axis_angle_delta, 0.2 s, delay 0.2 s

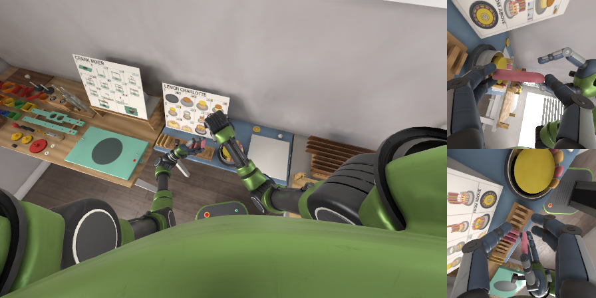R 503 -19 215, 0 0 -100, -99 -14 0, 32, tips 0 -25 145, 12 24 147, -12 24 146. L 488 60 175, 35 -92 -18, 8 -17 98, 79, tips 0 47 145, 12 -49 147, -12 -48 147. Base. Camera 93 -7 933, 41 -6 -91, -14 -99 0

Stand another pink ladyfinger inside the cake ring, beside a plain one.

right position: -0.2 1.8 1.2; rotation: 0.05 -0.02 1.00 7.5; gripper: 3.2; thumb: 0.0 0.0 0.0; index: 0.0 0.0 0.0; middle: 0.0 0.0 0.0
left position: 1.0 -5.0 1.6; rotation: -0.82 -0.32 -0.47 10.6; gripper: 6.4; thumb: 0.0 -0.3 0.0; index: 0.0 0.2 0.0; middle: 0.0 0.2 0.0
base: 0.0 0.0 0.0
